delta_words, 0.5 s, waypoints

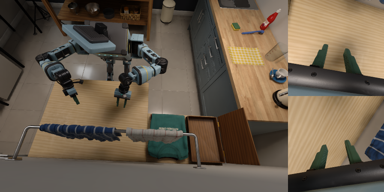R -455 902 365, 13 87 -47, 63 -44 -64, 42. L -134 911 341, -19 82 -54, -98 -13 14, 39. Base. Camera 1131, 3 91 42, 100 -4 0

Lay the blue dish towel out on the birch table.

R left 13 down 7 near 3 tipnear 3 cw 27 tipright 19 close 3 L right 16 down 8 near 5 tipnear 12 cw 5 tipleft 4 B500500500
